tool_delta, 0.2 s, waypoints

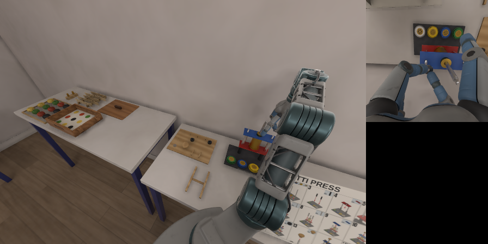R 479 474 515, 0 100 0, -38 0 92, 5, tips 0 -10 157, 97 0 156, 0 13 157, -97 0 156. Base. Camera 761, 0 64 77, 100 0 0

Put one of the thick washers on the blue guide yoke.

R494501528500499504496t500506497i500500500m500489494r500500500 B500500500
